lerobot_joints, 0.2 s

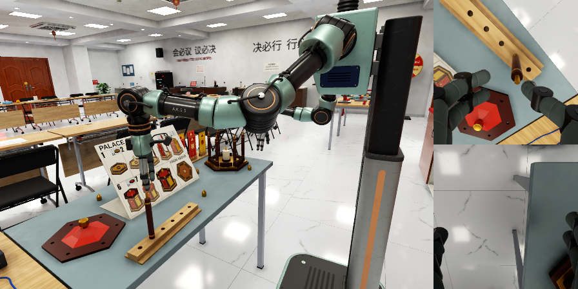R joints 7 15 94 15 -100 -89, 453 -319 829, 0 0 -100, 0 100 0, 126, tips 0 -75 146, 12 74 147, -12 74 147. L joints 27 49 65 47 -98 -67, 494 588 959, 3 -6 -100, -66 75 -7, 34, tips 0 26 146, 12 -25 146, -12 -25 146. Torso joints 791. Base. Camera -14 1047 1249, 49 -83 -28, -87 -50 -3
{"right_j1.pos": 6.6, "right_j2.pos": 14.5, "right_j3.pos": 93.8, "right_j4.pos": 14.7, "right_j5.pos": -100.3, "right_j6.pos": -89.0, "right_grip.pos": 100, "right_thumb_x.pos": 0.0, "right_thumb_y.pos": -74.9, "right_thumb_z.pos": 145.6, "right_index_x.pos": 11.5, "right_index_y.pos": 73.6, "right_index_z.pos": 146.7, "right_middle_x.pos": -11.5, "right_middle_y.pos": 73.6, "right_middle_z.pos": 146.7, "left_j1.pos": 27.0, "left_j2.pos": 48.8, "left_j3.pos": 64.7, "left_j4.pos": 46.6, "left_j5.pos": -98.2, "left_j6.pos": -67.1, "left_grip.pos": 27, "left_thumb_x.pos": 0.0, "left_thumb_y.pos": 26.1, "left_thumb_z.pos": 145.6, "left_index_x.pos": 11.5, "left_index_y.pos": -24.9, "left_index_z.pos": 146.3, "left_middle_x.pos": -11.5, "left_middle_y.pos": -25.3, "left_middle_z.pos": 146.3, "t1.pos": 791.2, "forward.pos": 0.0, "left.pos": 0.0, "turn_left.pos": 0.0}

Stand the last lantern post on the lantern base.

{"right_j1.pos": 6.7, "right_j2.pos": 14.5, "right_j3.pos": 93.7, "right_j4.pos": 14.7, "right_j5.pos": -100.3, "right_j6.pos": -89.0, "right_grip.pos": 100, "right_thumb_x.pos": 0.0, "right_thumb_y.pos": -74.9, "right_thumb_z.pos": 145.6, "right_index_x.pos": 11.5, "right_index_y.pos": 73.6, "right_index_z.pos": 146.8, "right_middle_x.pos": -11.5, "right_middle_y.pos": 73.6, "right_middle_z.pos": 146.8, "left_j1.pos": 26.4, "left_j2.pos": 50.0, "left_j3.pos": 62.3, "left_j4.pos": 47.3, "left_j5.pos": -96.2, "left_j6.pos": -69.2, "left_grip.pos": 27, "left_thumb_x.pos": 0.0, "left_thumb_y.pos": 25.8, "left_thumb_z.pos": 144.8, "left_index_x.pos": 11.5, "left_index_y.pos": -25.0, "left_index_z.pos": 146.2, "left_middle_x.pos": -11.5, "left_middle_y.pos": -25.4, "left_middle_z.pos": 146.3, "t1.pos": 791.2, "forward.pos": 0.1, "left.pos": 0.1, "turn_left.pos": 0.0}
